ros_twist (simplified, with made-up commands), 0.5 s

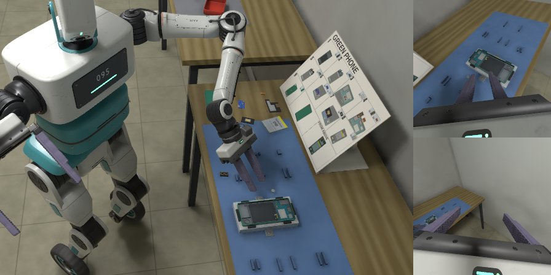R 387 -386 424, 87 -4 -48, -15 -97 -19, 128. L 611 144 79, 67 -5 -74, -7 -100 0, 38. Base. Camera 814 -580 1102, -32 57 -75, 82 57 9

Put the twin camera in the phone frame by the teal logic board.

right_twist: {linear: {x: 0.000, y: 0.000, z: 0.000}, angular: {x: 0.00, y: 0.00, z: 0.00}}
right_gripper: {position: 0.128}
left_twist: {linear: {x: -0.092, y: 0.010, z: -0.011}, angular: {x: 0.02, y: 0.05, z: -0.70}}
left_gripper: {position: 0.038}
cmd_vel: {linear: {x: 0.000, y: 0.000}, angular: {z: 0.000}}
